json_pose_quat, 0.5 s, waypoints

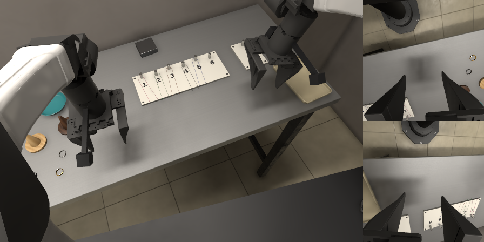R 412 -180 101, 4 28 -96, -2 96 28, 75. L 340 246 114, 1 0 -100, -1 100 0, 75. Camera 57 104 627, 50 -7 -86, -23 -97 -6
{"right": {"position": [0.412, -0.180, 0.101], "rotation": [0.020, -0.008, 0.989, 0.143], "gripper": 0.075}, "left": {"position": [0.340, 0.246, 0.114], "rotation": [0.006, -0.004, 1.000, 0.001], "gripper": 0.075}}

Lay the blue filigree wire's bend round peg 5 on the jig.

{"right": {"position": [0.354, -0.236, 0.105], "rotation": [-0.007, -0.005, 1.000, 0.027]}}
